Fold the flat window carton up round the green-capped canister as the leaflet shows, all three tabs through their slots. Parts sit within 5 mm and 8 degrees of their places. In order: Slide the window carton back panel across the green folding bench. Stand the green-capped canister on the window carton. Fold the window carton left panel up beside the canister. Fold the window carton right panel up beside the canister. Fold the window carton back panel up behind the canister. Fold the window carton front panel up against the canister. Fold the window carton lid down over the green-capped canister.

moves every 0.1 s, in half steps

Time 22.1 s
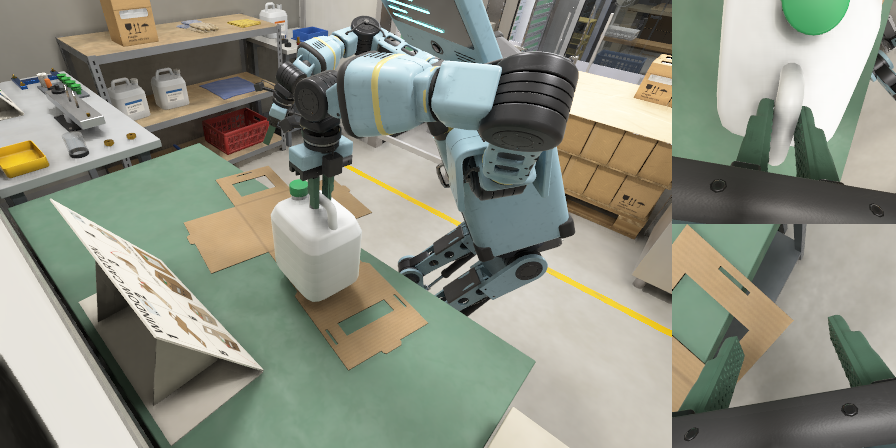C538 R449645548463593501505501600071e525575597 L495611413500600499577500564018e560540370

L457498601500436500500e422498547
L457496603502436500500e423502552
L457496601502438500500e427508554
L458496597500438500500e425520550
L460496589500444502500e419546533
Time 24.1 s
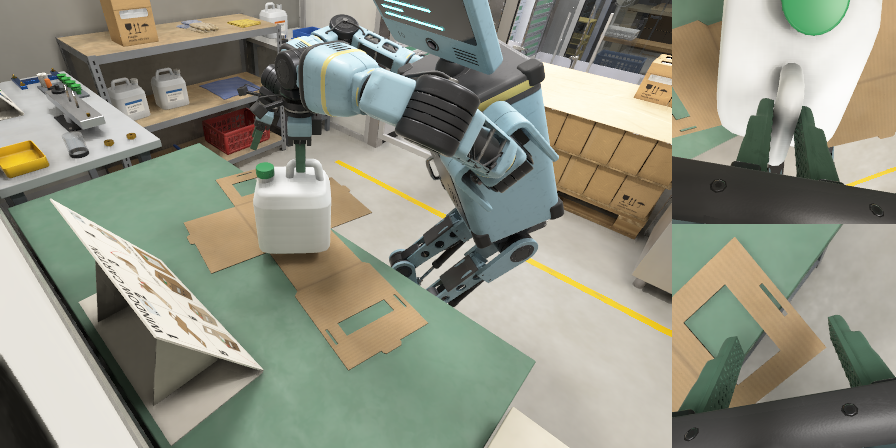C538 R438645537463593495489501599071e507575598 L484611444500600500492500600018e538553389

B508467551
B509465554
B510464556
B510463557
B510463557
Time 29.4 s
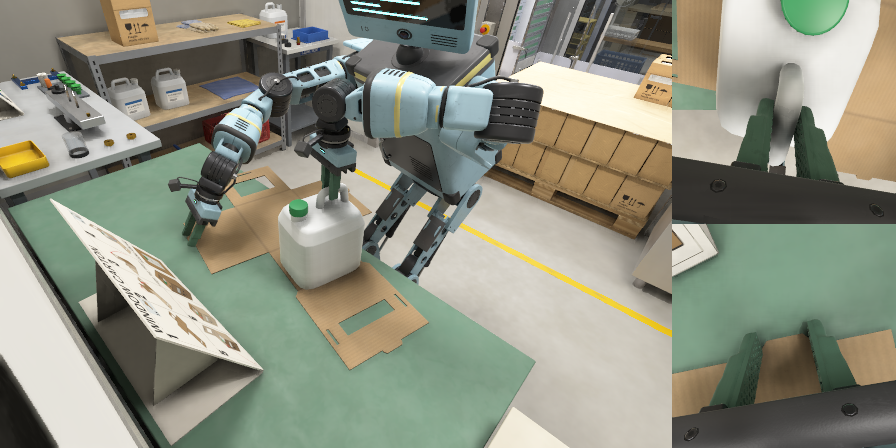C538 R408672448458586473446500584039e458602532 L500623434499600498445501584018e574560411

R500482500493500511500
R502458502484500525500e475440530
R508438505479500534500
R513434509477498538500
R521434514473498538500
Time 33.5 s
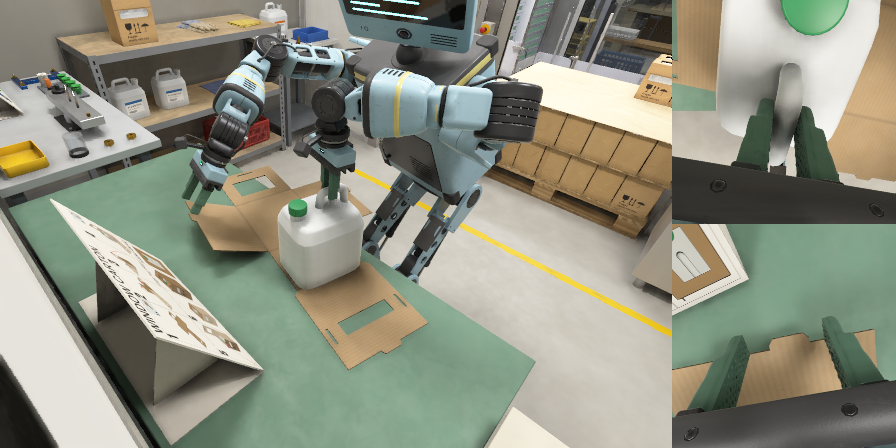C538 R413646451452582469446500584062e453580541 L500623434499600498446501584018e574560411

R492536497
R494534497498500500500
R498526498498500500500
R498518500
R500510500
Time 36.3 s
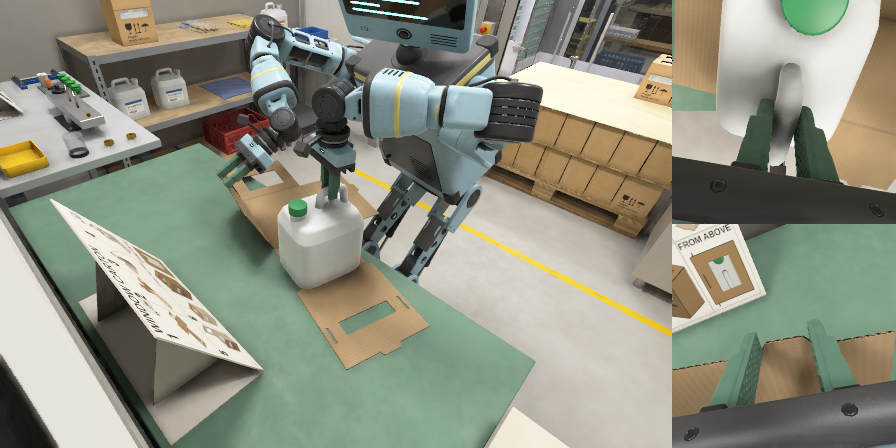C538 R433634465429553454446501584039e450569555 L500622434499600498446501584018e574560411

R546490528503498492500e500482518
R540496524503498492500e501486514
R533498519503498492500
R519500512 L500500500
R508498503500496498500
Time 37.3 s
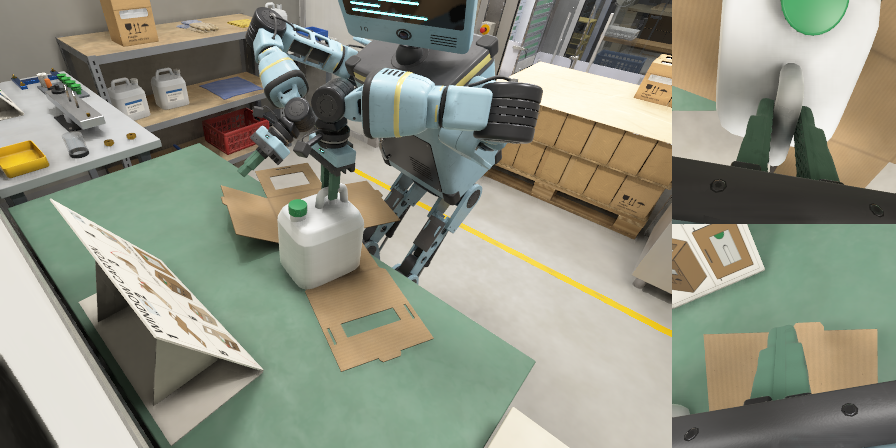C538 R443632471432558455445501584000e451566558 L500623434499600498446501584018e574560411

R518518504505504490500
R540538505510506483540
R562556507514510473535e507516464
R578572509519512465540e510522455
R586576509521514462539e508532455
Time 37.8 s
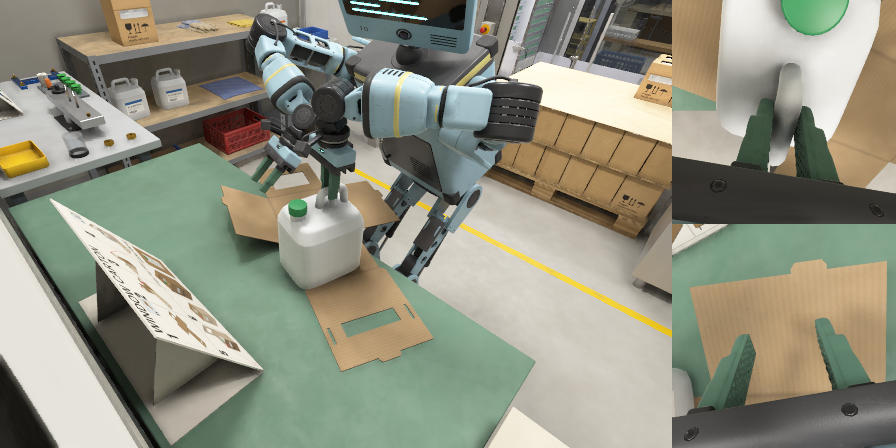C538 R455644473443575466452503588058e452569551 L500623434499600498446501584018e574560411

R587578512519514462540e506540458
R583578511519512464535e505546460
R570574508517510469523e505550464
R544568506510506481500e504546472 L500492500
R520560502503502490500e504538482 L500486500
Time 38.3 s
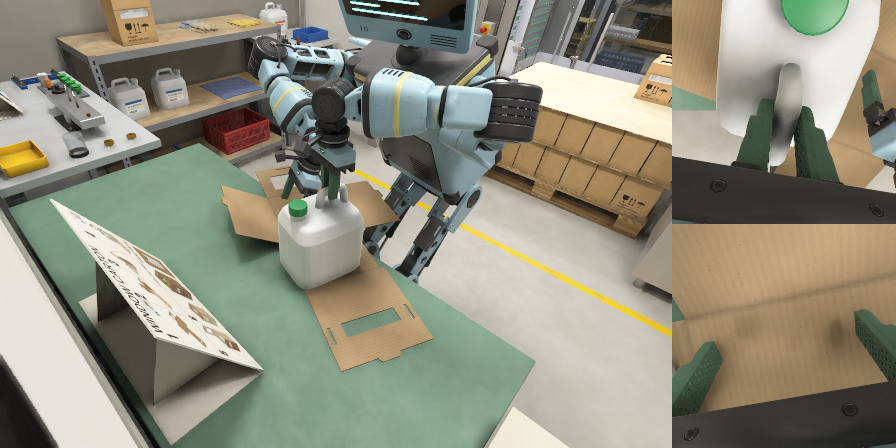C538 R475664475465592484462501592110e454582541 L500622434499600498446501584018e574560411

R504548500 L500486502
R500540502
R500522500500500500500 L500498500
R498512500
R482512494500496498500
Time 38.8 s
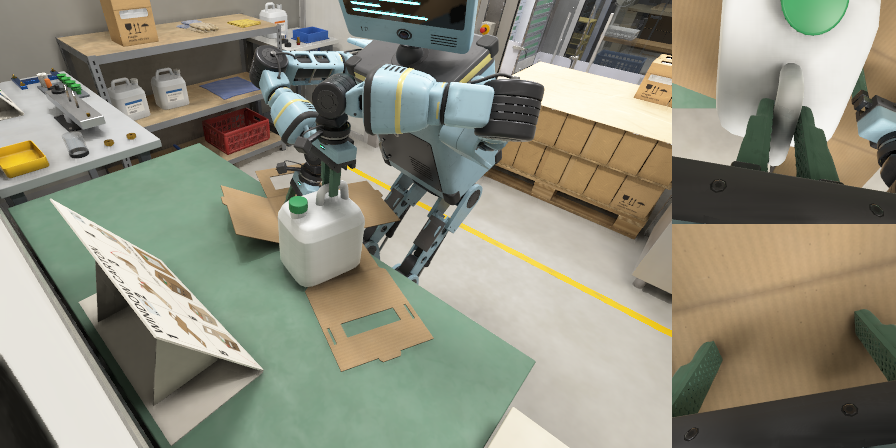C538 R475671475465593485462501593110e454586539 L500621435499600498446501584018e574559411

R465512487500490498500
R451512484500486500500
R447512481500486500500
R445512481500486500500
R445512481500486500500e493504511
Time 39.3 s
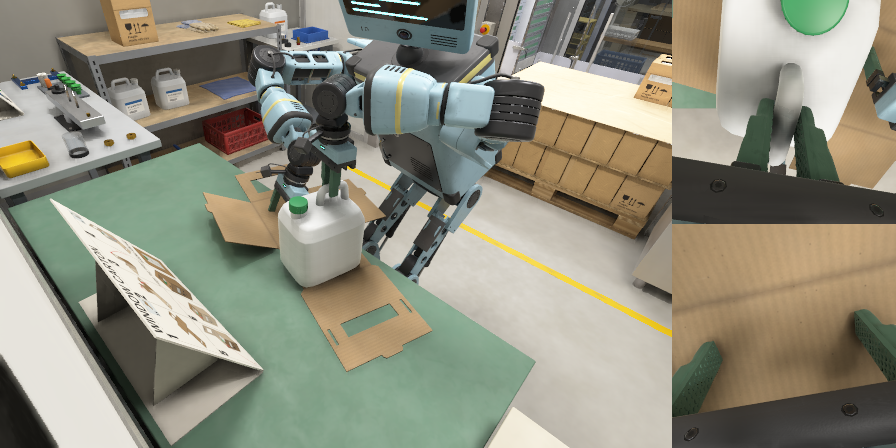C538 R465671470468593481451501587110e451587542 L500621435499600498446501584018e575559411

R453512484500488500500
R463508487500490502494
R479486492
R486460497500498500482
R484424495498500502500
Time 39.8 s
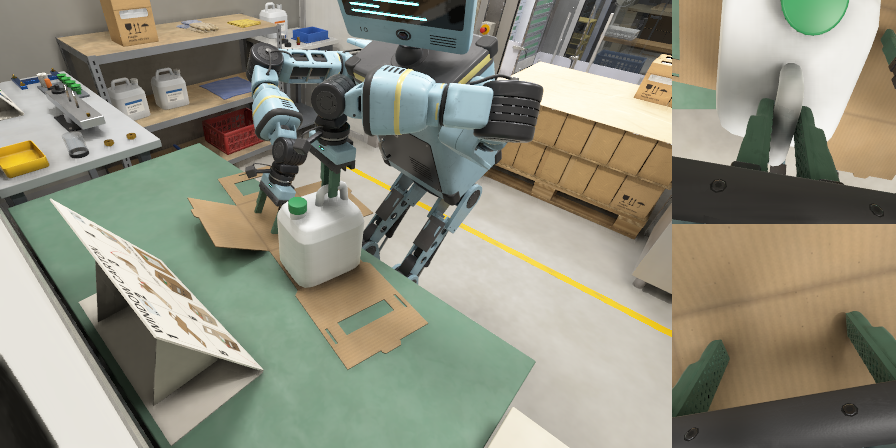C538 R457668467470593479445501584091e450585545 L500621434499600498446501584018e574559411

R471406491496500506493
R441420481493500509500e500460518
R412446470491500513494e501478508
R397462465490500517500
R393472465488500517495
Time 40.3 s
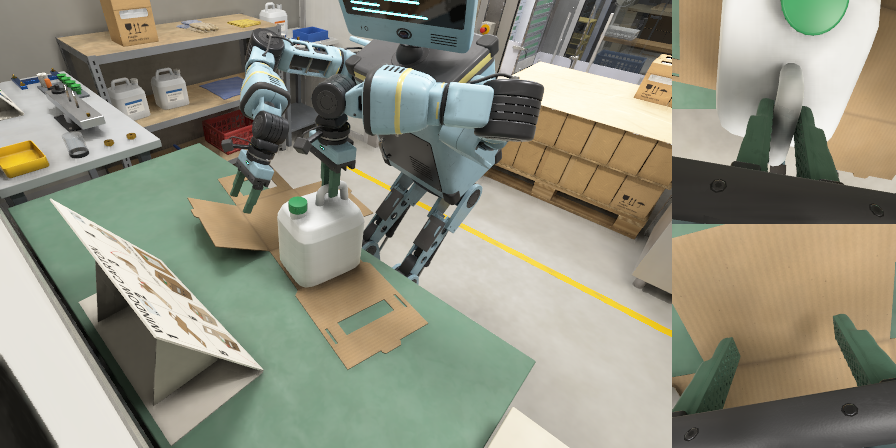C538 R439649461461588473445501584078e450577548 L500621434499600498446501584018e574559411

R395472465488500517500
R400474467488500517497
R422480471491500515500
R444486479493500511500
R473492490
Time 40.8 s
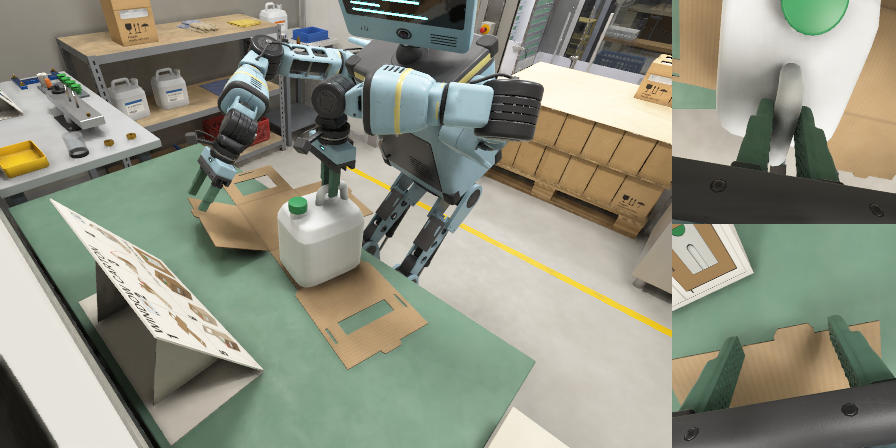C538 R416644453450579466445502584070e450581546 L500621434499600498446501584018e574559411

R490496497
hold
hold
hold
hold
R498516500500502500492e503502494 L502506502500502500500
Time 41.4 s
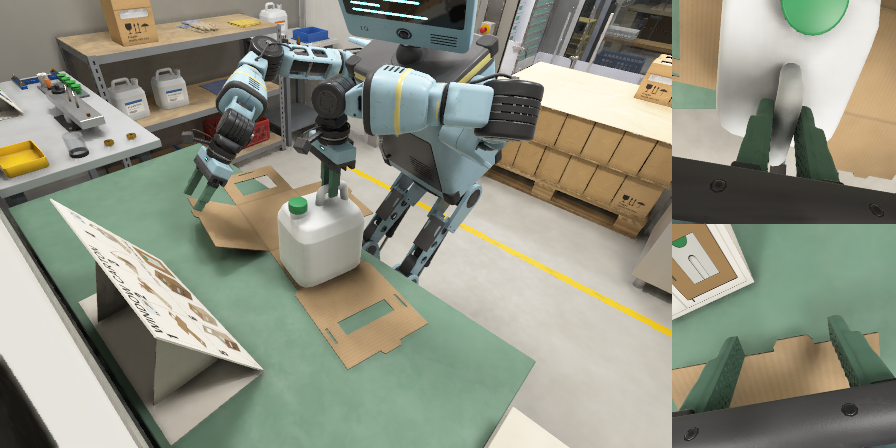C538 R415643453449579465445502584070e450581546 L500621434499600498446501584018e574559411

R494530499500502500485 L505514506
R492536497500502498500 L504518504
R494536497 L502518500
R496528498 L500518500
R498522500
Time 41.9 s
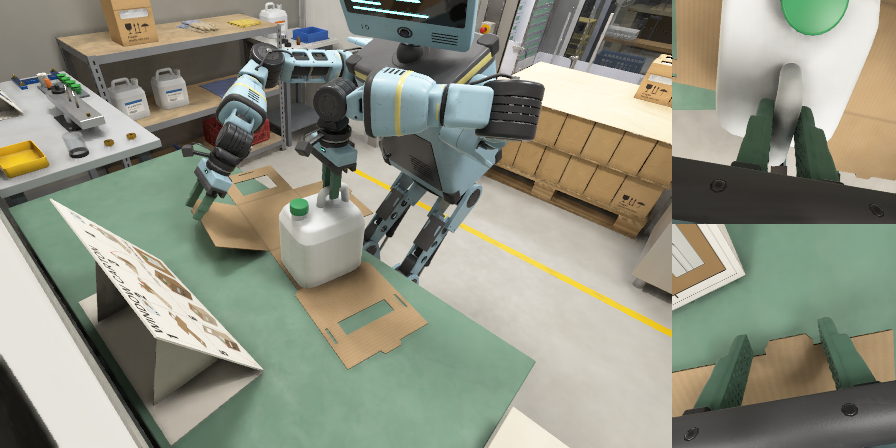C538 R413652452449579466446502584055e451586544 L501623435499600498446501584018e575559411

R498510500
hold
hold
R500500500500500500460
R500500500500500500460
R498502500502500500460
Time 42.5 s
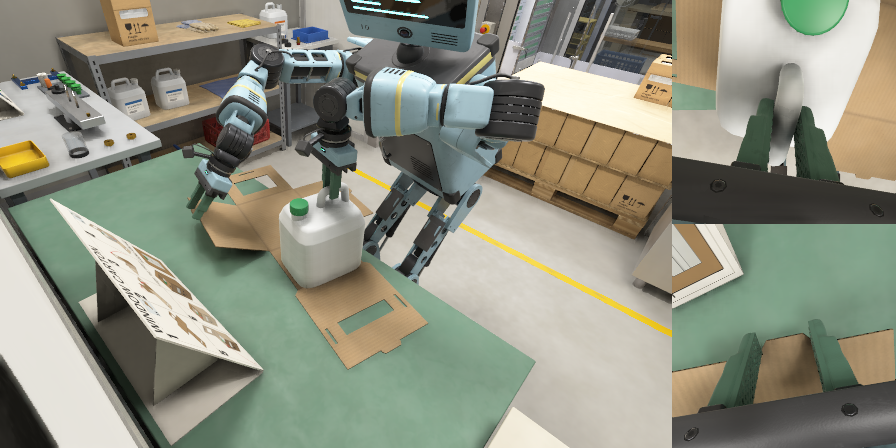C538 R413652453449579466446502584039e451586544 L501623435499600498446501584018e575559411

R500502498500500498460
hold
R500500498500500500500
hold
hold
hold
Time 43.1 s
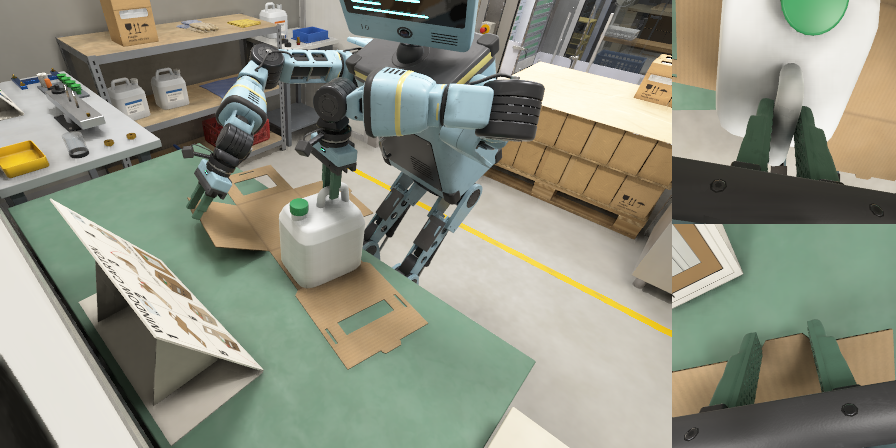C538 R413653453449579466446502584039e451586544 L501623435499600498446501584018e575559411

R510486503493500511500
R519468510486500523500
R527460514482500527500e494464526
R531460517484500525500e496468522
R535462519486500521500e496472526
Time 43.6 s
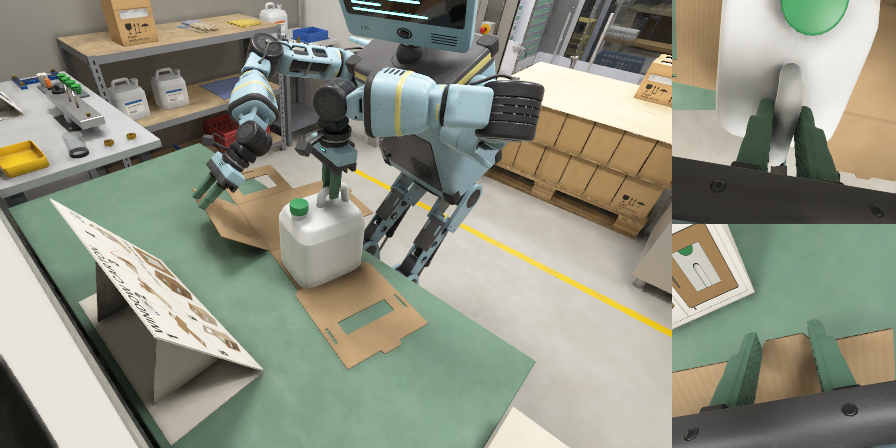C538 R418645456435563458447501585039e449580549 L501623435499600498446501584018e575560411

R538466521487500517500e496478522
R540470522491500513500
R542472524493500507500
R544478524
R546482526e500476518
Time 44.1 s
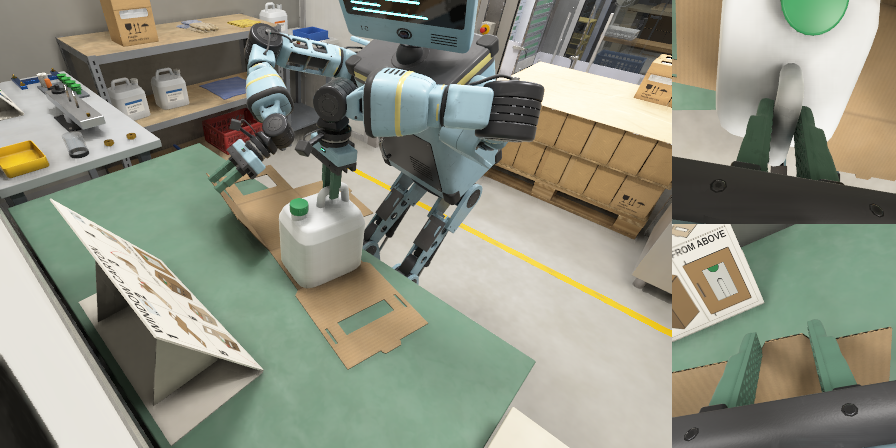C538 R428636462428551454447502585039e448575555 L501623435499600498446501584018e575560411

R550484526502498496500e503474514
R552490529505498492500e503474516
R554496529505500488500
R558500531507500489500
R561506533507498487500
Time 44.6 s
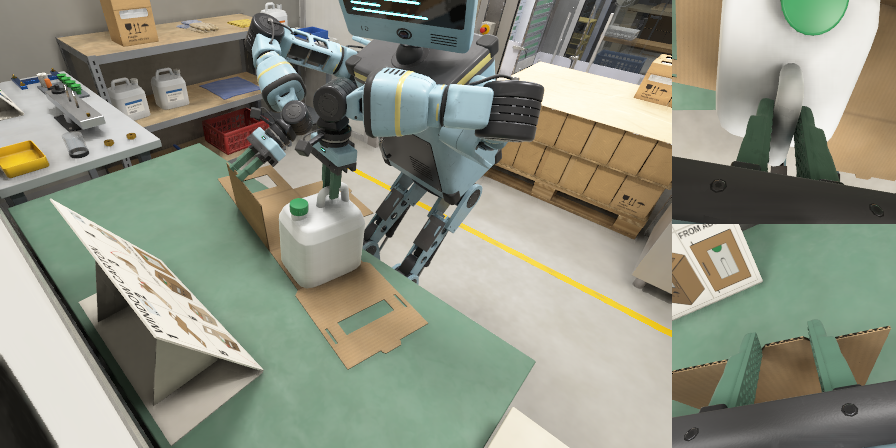C538 R441632471430556455447501585039e449569558 L501623435499600498446501584018e575560411

R563514534507498485500e501490508
R565524536507498485500e504492500
R567532534509498485500e500498498
R565542534510498483500e501510490
R562550531508498483500e497518490
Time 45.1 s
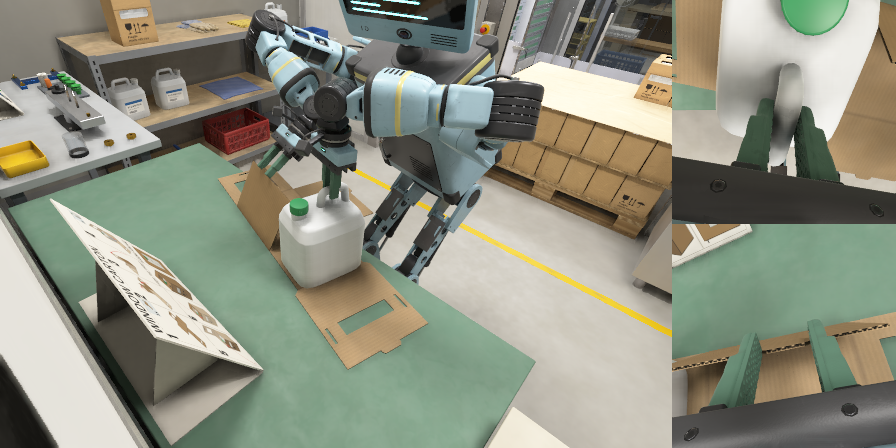C538 R458637482436566460447501585039e450568558 L501623435498600498446501584018e575560411

R556556527507498485500e495524486
R552562525507498485500e496528482
R546570520507498485500e496536478
R539574515507498485500e494544479
R533576511505498486500e496550478
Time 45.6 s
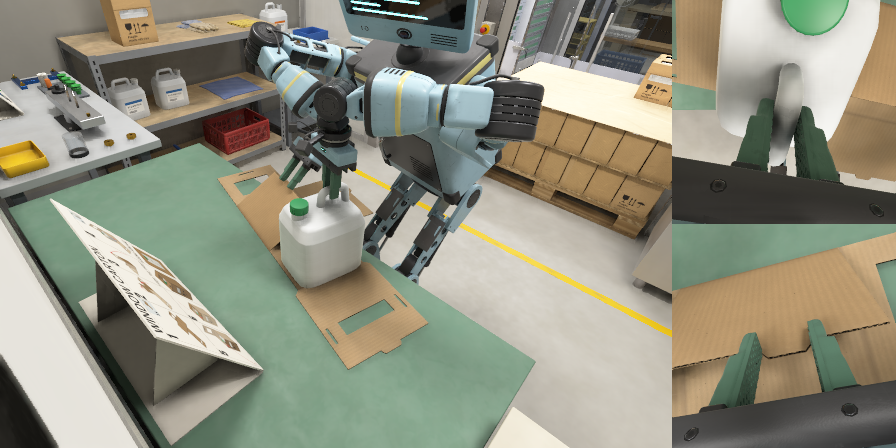C538 R470653490445576465447501585039e449575553 L501623435498600498446501584018e575560411

R526574506503498490500e494550481
R518562502e498540480
R512544497500498496500e499528486
R506522495e501518494
R505508492
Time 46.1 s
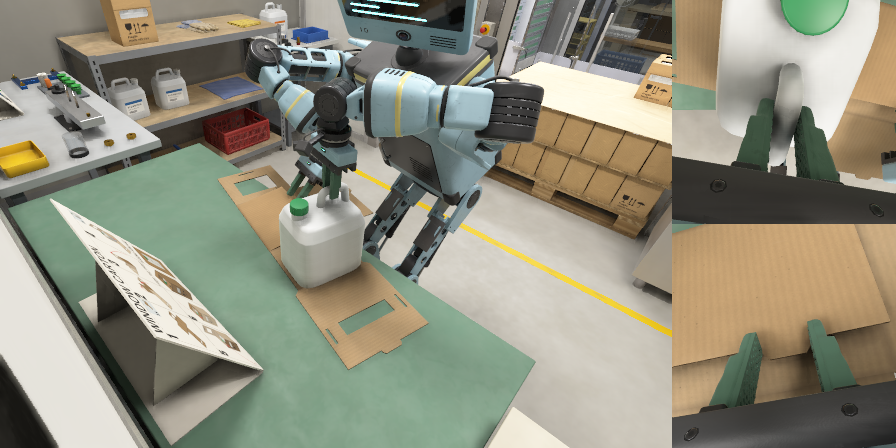C538 R474666493448578466447501585039e448585549 L501623435498600498446501584018e575560411

hold
hold
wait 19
R503500492
R501486490
R497466488
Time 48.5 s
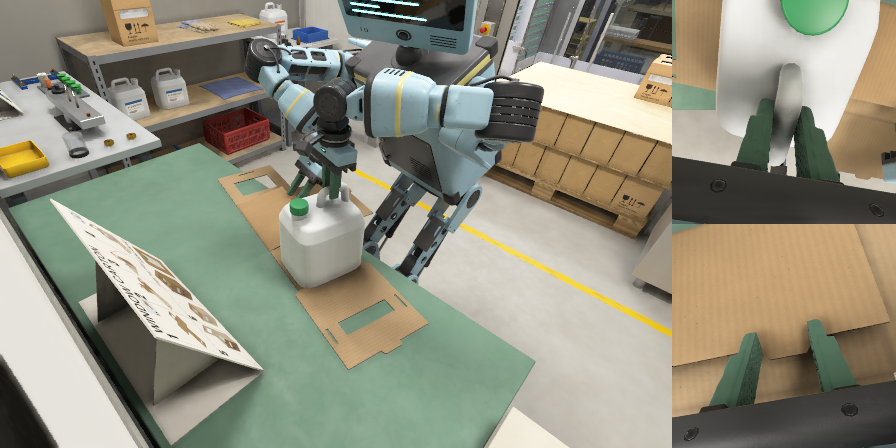C538 R474665492448579467447500585039e448584550 L501623435498600498446501584018e575560411

R487446483
R480436478e500452528
R472434474496500500500e502452528
R464438471e502460528
R459442468
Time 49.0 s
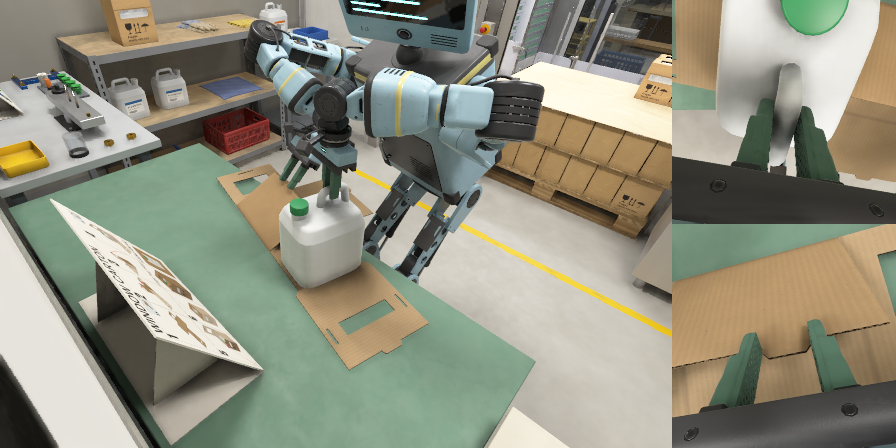C538 R469649488449579467446501584039e449572557 L501623435498600498446501584018e575560411

R453448466
R449454464
R443458461
R441466459e503488508
R439474459500500502500
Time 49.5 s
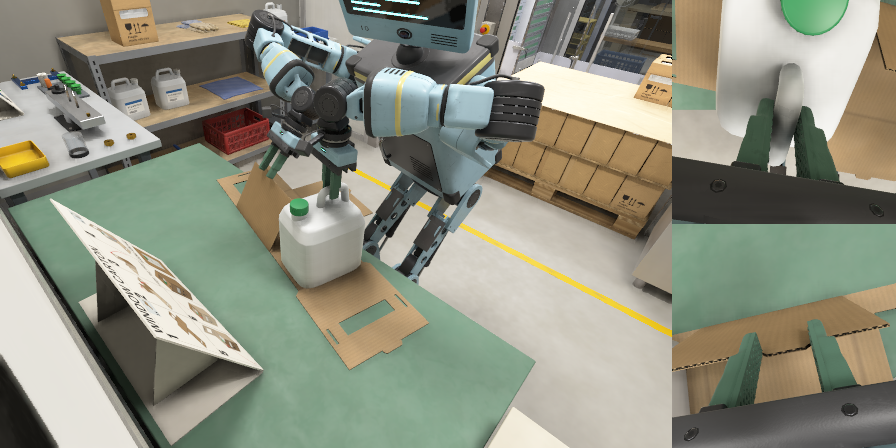C538 R456636480449579466446502584039e449567562 L501623435498600498446501584018e575560411

R439482459
R441490461
R454498470
R468502479
R481504488
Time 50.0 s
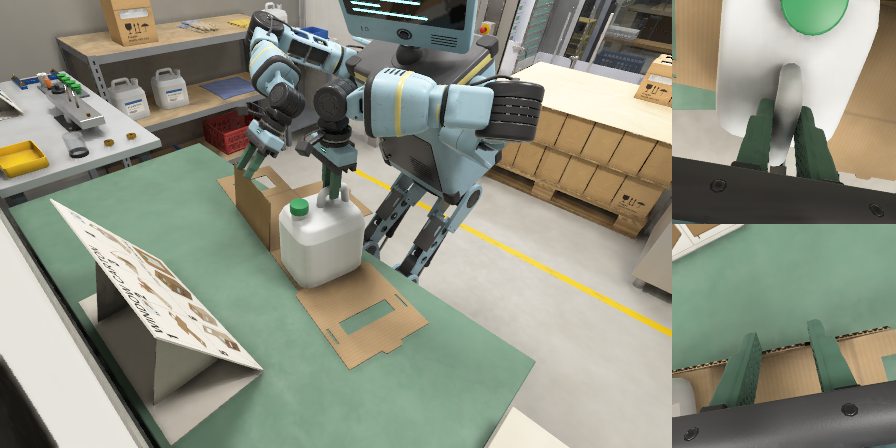C538 R443633472449579466446501584039e449568561 L501623435498600498446501584018e575560411

hold
R496506498
R496506498
hold
R492504495
R490502495
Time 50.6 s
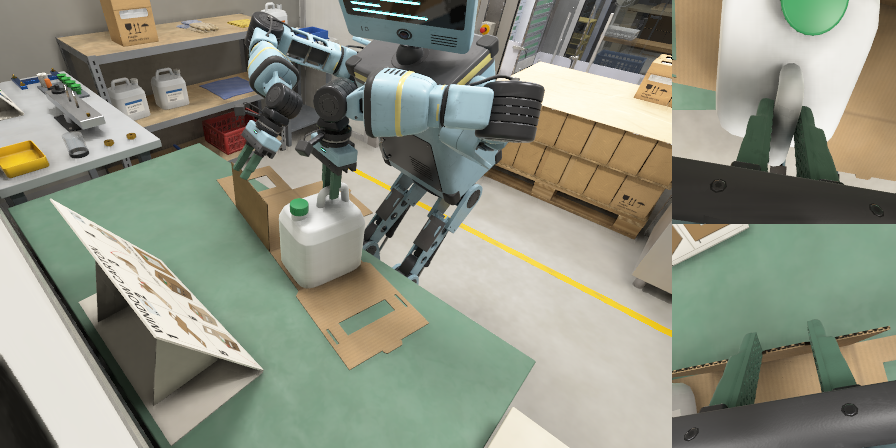C538 R442633471449579466446502584039e449569561 L501623435498600498446501584018e575560411

R492500495
hold
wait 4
R496502498
hold
hold
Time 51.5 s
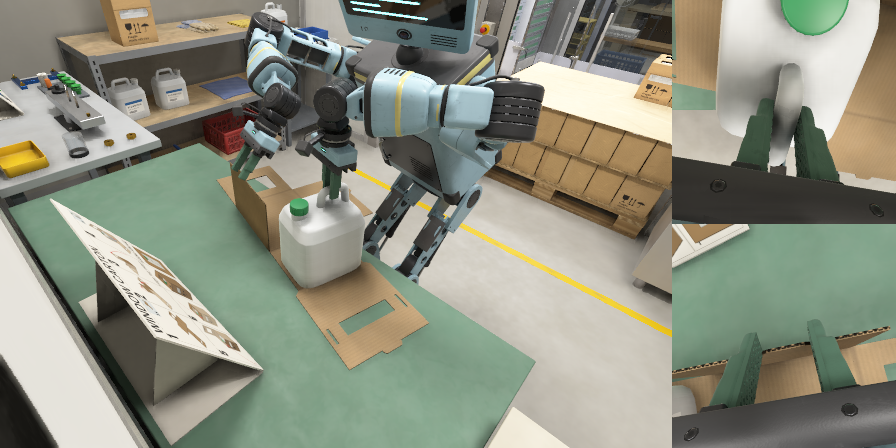C538 R441633471449579466446502584039e449569560 L501623435498600498446501584018e575560411

hold
R496502500500500500519
Re502494500
hold
R500502498
hold
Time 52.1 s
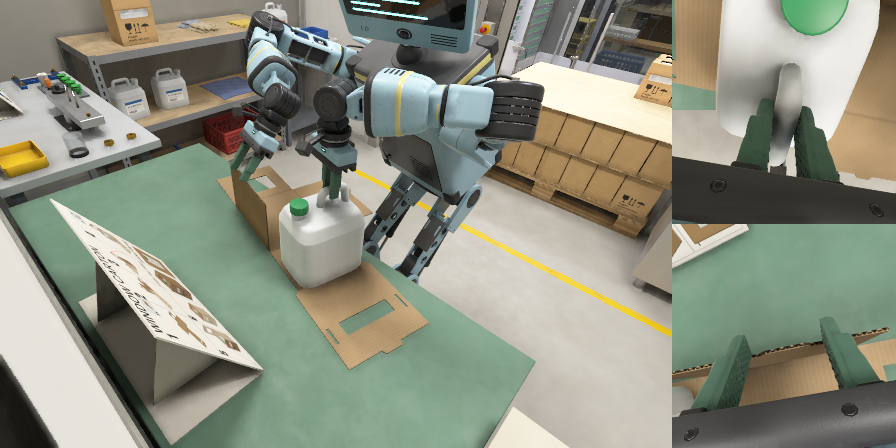C538 R441633471449579466446501584058e449568560 L501623435498600498446501584018e575560411

hold
R498492498500500500507 L500514500
R498474498 L500504500
R498460500500500500510 L502500500
R500460500 L502498500
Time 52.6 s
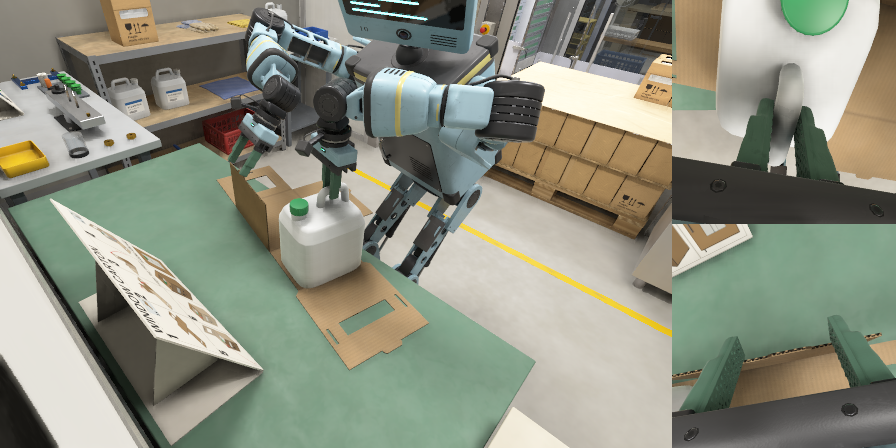C538 R441627470449579466446501584070e449566561 L501623435498600498446501584018e575559411

R500472500
R500486500
hold
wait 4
R502502502
hold
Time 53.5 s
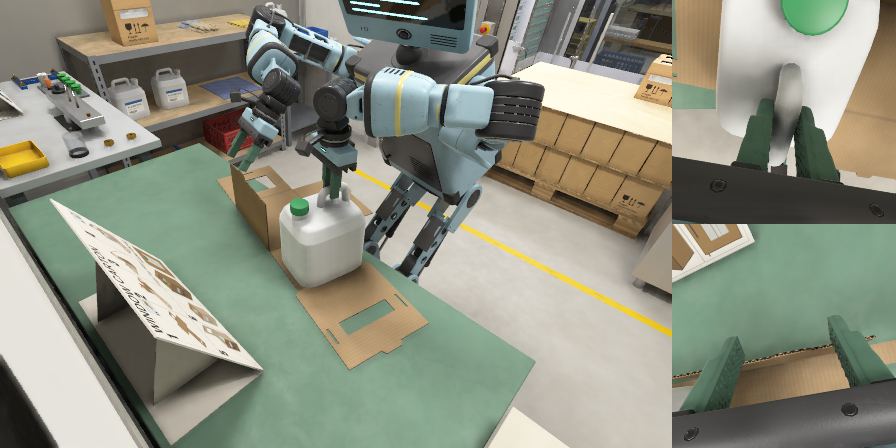C538 R441624470449579466446501584070e450565562 L501622435499600498446501584018e575559411

hold
hold
L498500498
L498500496 B499501498
L501500494 B497501496
L503500490500498500500 B495502493
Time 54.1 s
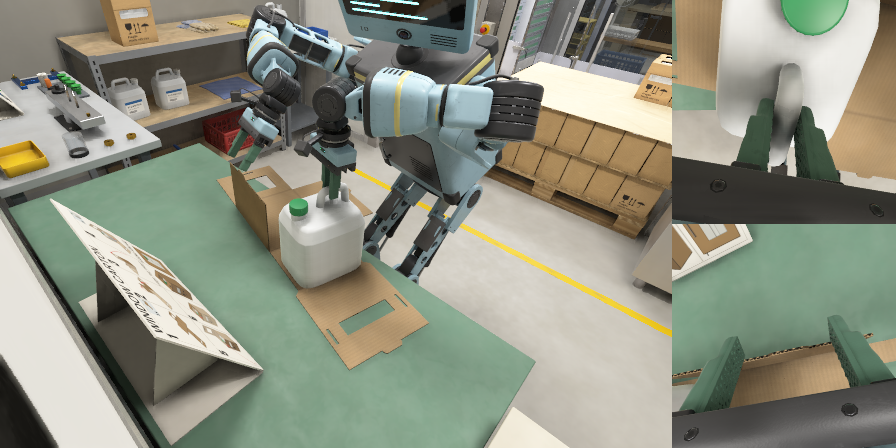C538 R441624471449579466447501585070e451565563 L501622435499600498447501585018e575559411

L501500488500496500500 B493502491
L501500484500494500500 B492503489
L502500482 B491503488
L502500478500494500500e507510493 B490504486
L502500476500494500500 B488504484
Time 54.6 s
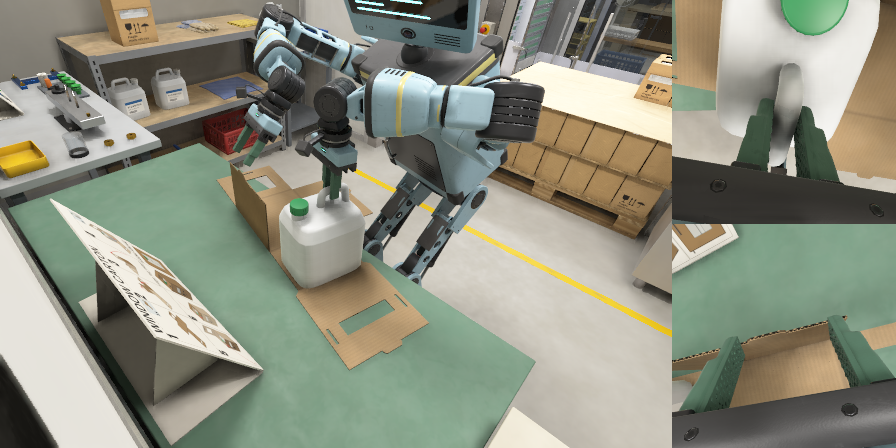C538 R443624479447579468450501587070e456565569 L501622435498600498447501584018e575561411

L502500474500494500500 B487505483
L502500472500492500500 B487505482
L503498470502492500500 B486505480
L501500470500492500500 B485505480
L500500472500492500500 B485506479
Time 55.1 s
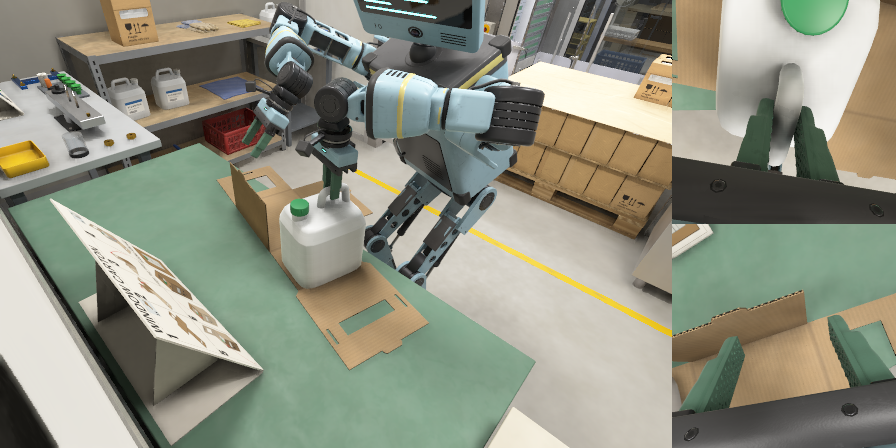C538 R446624490445579472457501590070e466565580 L501622435499600498447501585018e576562412

L503500470502492500500 B485506479
L501500468502492500500 B485506479
L501500468500492500500 B485505479
L501500470500492500500 B485505479
R500500500 L501500470500492500500 B486505480
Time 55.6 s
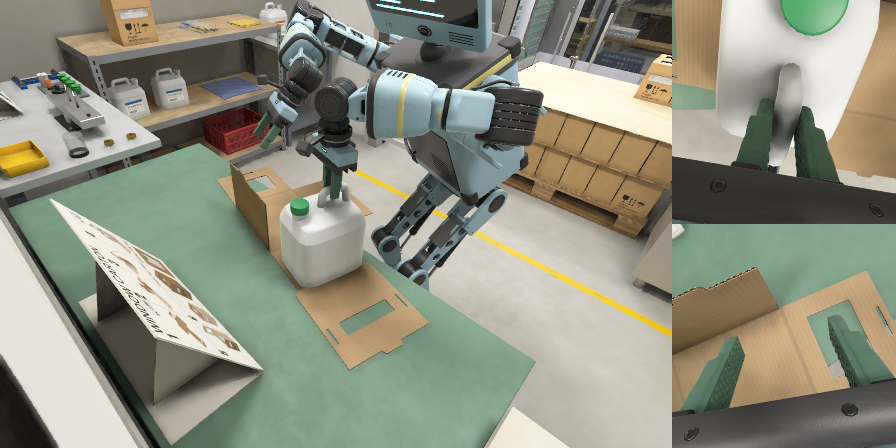C538 R451624503443579477464501593070e478565591 L501622435499600498447501585018e576563413

L502500472500492500500e505510492 B486505481
L502500474500492500500 B487505483
L502500476500494500500 B488505484
L500500478500494500500 B489504485
L500500480500494500500 B490503486
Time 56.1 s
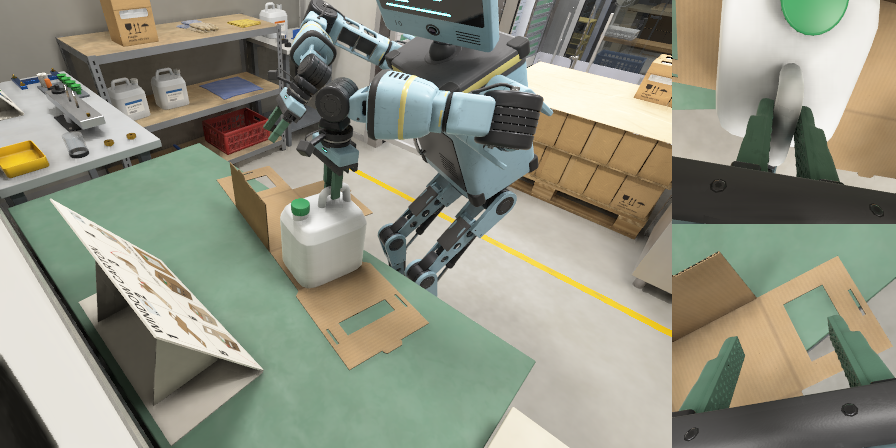C538 R456624513442579481470501595070e488565599 L501622435498600498447501585018e577564414

L499500484500496500500 B492503488
L499500486502498500500 B493503490
L499500488502498500500 B495502493
L501500492500498500500 B496501495
B498501497
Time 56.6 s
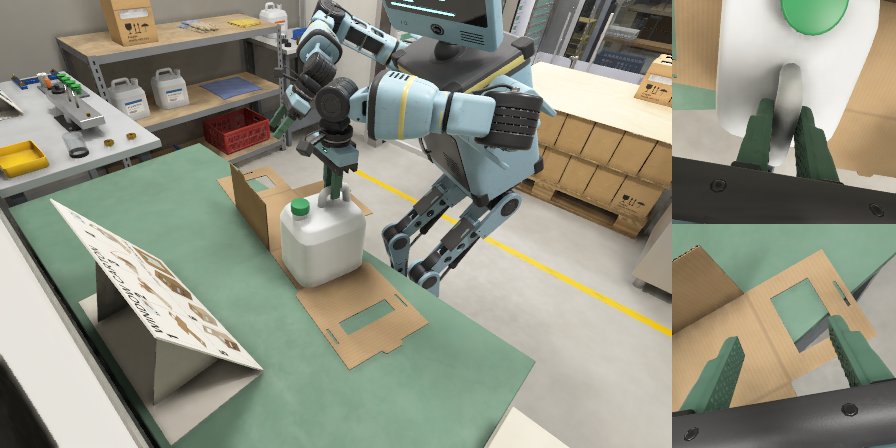C538 R459624518441579483473501596070e494565603 L501622435498600498447501585018e577565414

hold
hold
L500500498
hold
hold
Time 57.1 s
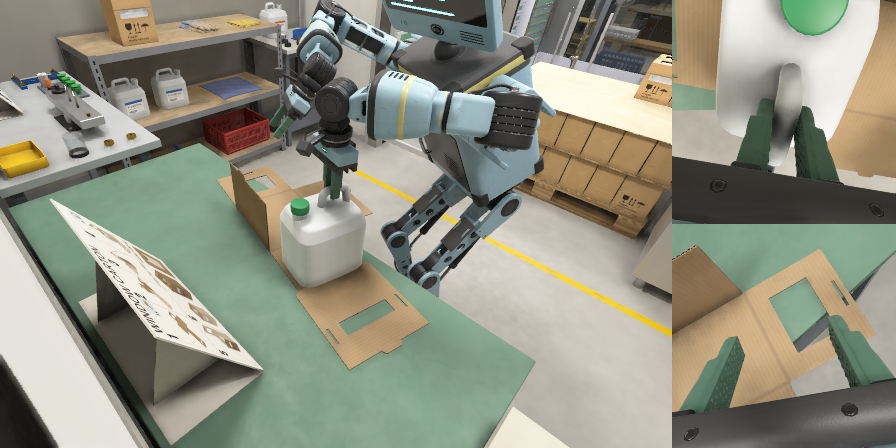C538 R459624519441579483474501596070e494565603 L501622435498600498447501585018e577565414

R518514498500496500500 L500498500
R540528497500494502500
R560544497498490502500
R575554496498488502500
R583560495498486502500e493518483
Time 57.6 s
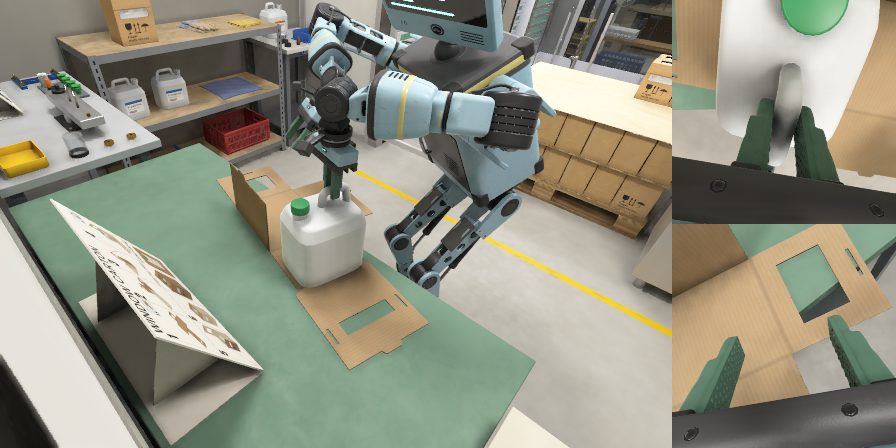C538 R473635518441578477466502594070e493568603 L501622435499600498447501585018e577564414

R587562495498486504500e494516473
R587562495498486504500e493524467
R587562495500486502500e491532461
R587562493500486502500e492538451
R587562493498486502500e495542445
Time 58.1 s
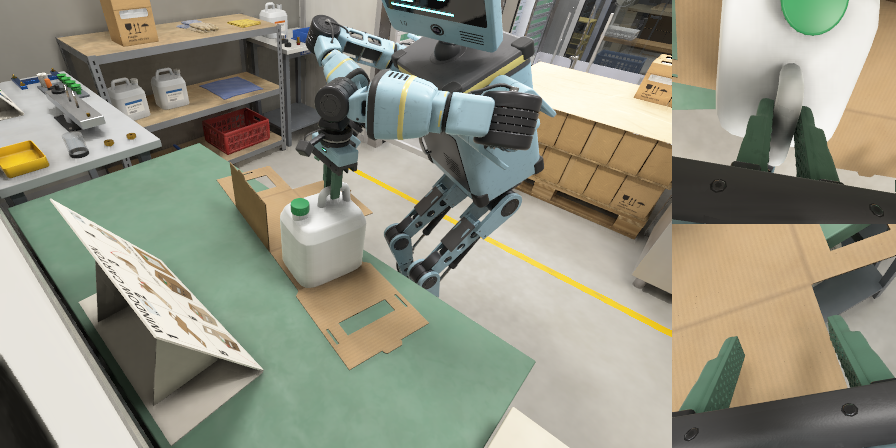C538 R497651516442575469454502589070e491575593 L501622435499600498447501585018e577565414

R583558495498486502500e497544446
R577554497498488502500e501544442
R562544497498490502500e504540450
R544530498500492502500e505530462
R522516500e502514482
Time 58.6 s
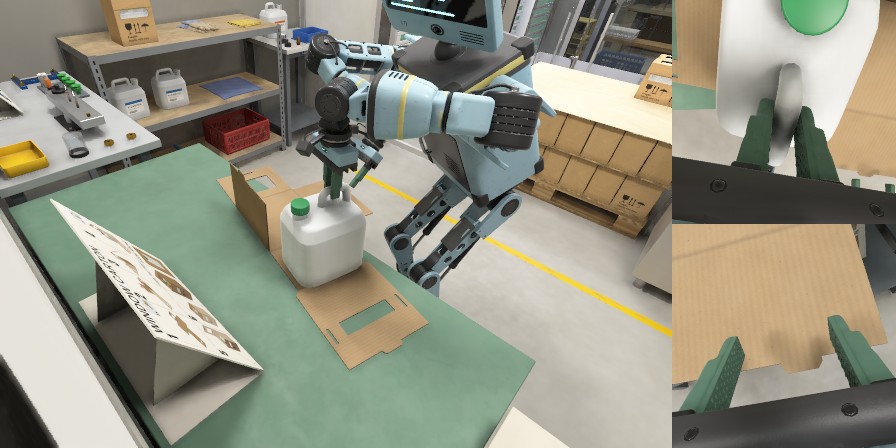C538 R513663516444574462446502584070e491586580 L501622435499600498447501585018e577564414

L500500500
hold
hold
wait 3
R498498500
hold
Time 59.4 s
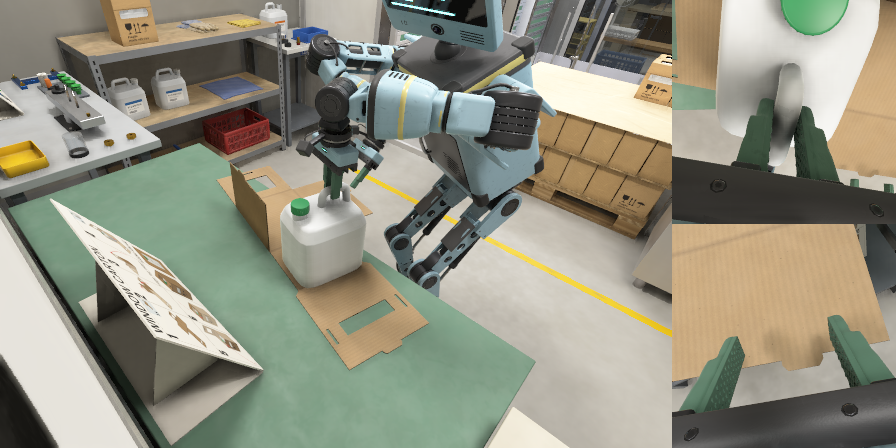C538 R513663516444574463446502584070e491586579 L501622435499600498447501585018e577564414

R500500500
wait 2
R503514506500500500492 L500494500
R505528512500500500486 L500490500
R505534514 L498492498500498502500
R505534512e501520492 L496498498
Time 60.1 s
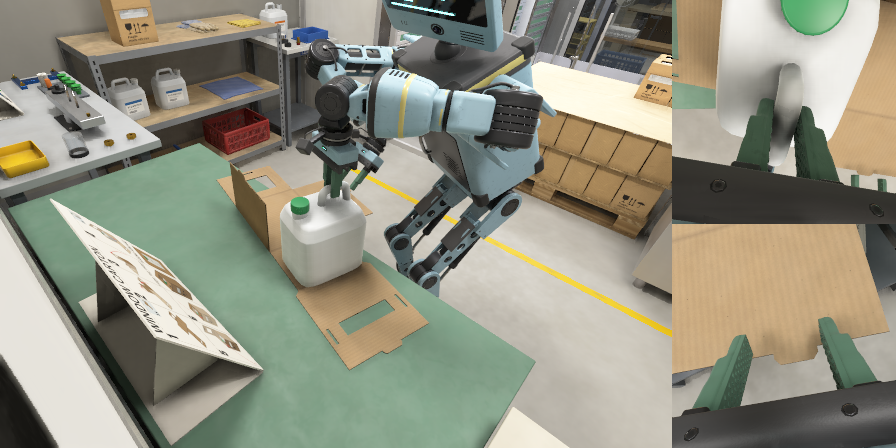C538 R514668518444574463446501584056e491590579 L501621435498600498447501585018e577564414

R503528508e503516490 L498506498500498500500
R502520502502500500500e501514494 L500514500
R500510500 L500516500
L500518500
hold
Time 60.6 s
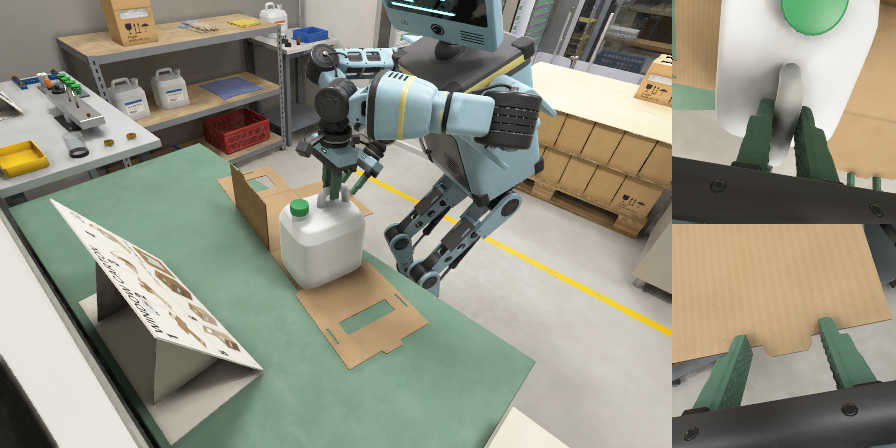C538 R514673519444574463446501584056e491593577 L501622435498600498446501584019e577565414

R498500500500500500460
R498500500500500500460
R498500500500500500460
R500500498500500500461
hold
hold
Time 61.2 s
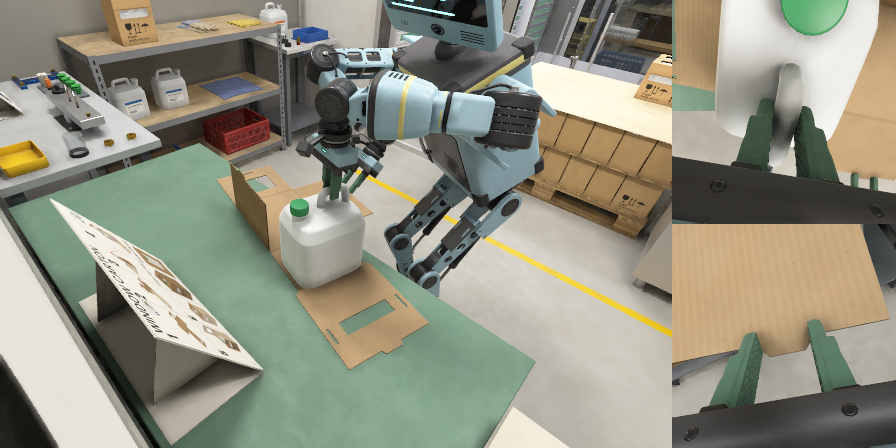C538 R514673519444574463446501584039e491593578 L501622435498600498446501584018e577565414

hold
hold
R500500498500500500510
R500500498500500500507
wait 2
R496502498
R494502497
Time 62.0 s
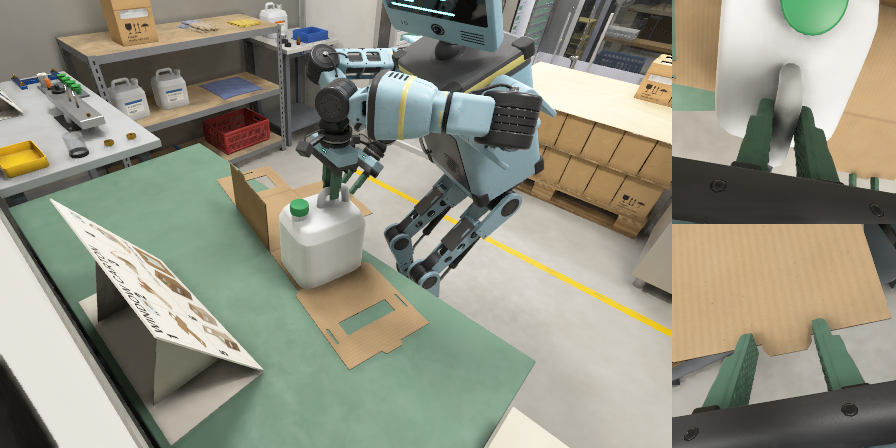C538 R514673519444574463446501584046e491593577 L501622435498600498446500584018e577565414

R494502497500500500460
R494502497500500500460
R496500496498500500490
R496500496500500500490
R496500496500500500490
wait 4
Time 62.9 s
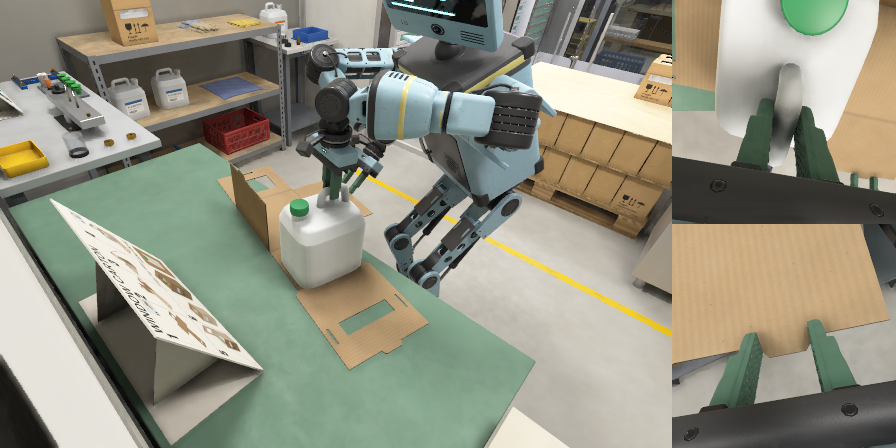C538 R514673519444574464446501584039e491593578 L501622435498600498446500584018e577565414

R494484496505500490500
R494466496512500481500
R490454495516500475500
R489452493519500471500e503436536 Le498506498
R485450491521500470500
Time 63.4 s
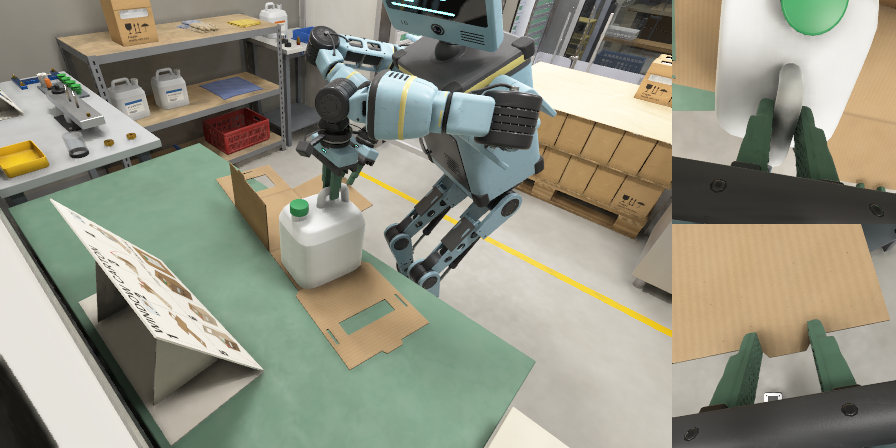C538 R513663518462589475445500584039e491581585 L501622435497600498445500584018e577565414

R481450488521502468500 L502518498
R477452486519502467500
R473454486519502467500
R471456483521502470500
R469458481521502470500
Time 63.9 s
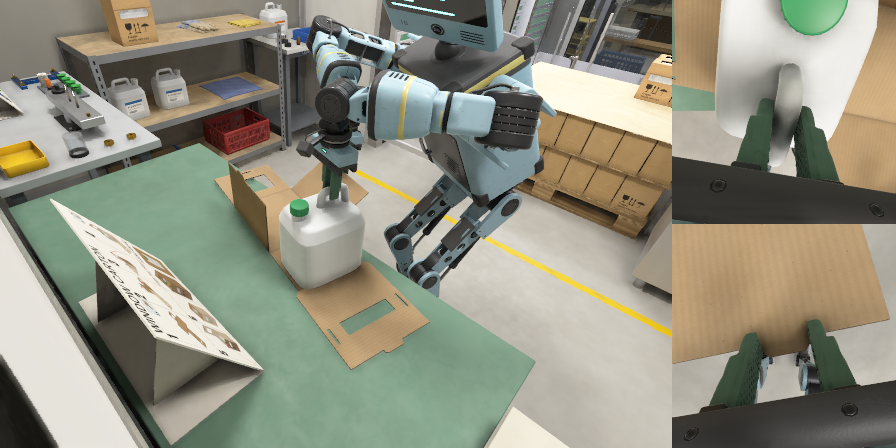C538 R508650515492600494445500584039e492574589 L501622435497600498445500584018e577565414

R466460479519502471500
R464464477516502475500
R460466474514502481500
R458468472509502487500
R456470470505502492500
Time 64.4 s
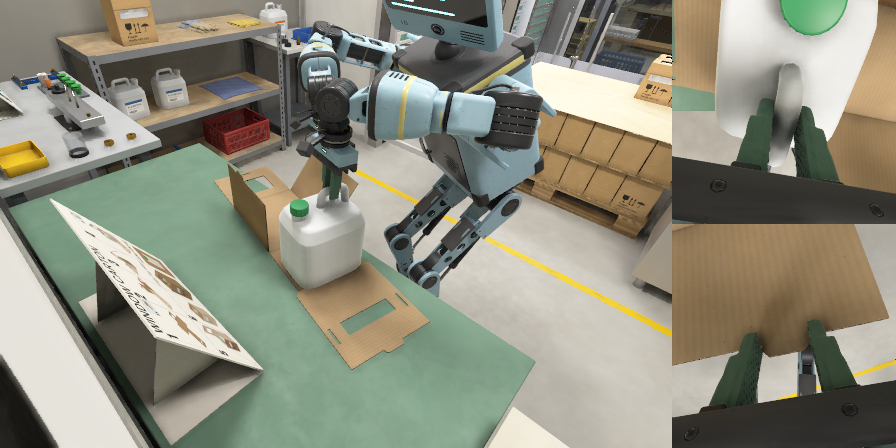C538 R499640509513599507445501584039e492576582 L501622435497600498445500584018e577565414

R453474468
R449478465498500504500
R445482465495500510500
R441488463491500515500
R437492460486500521500
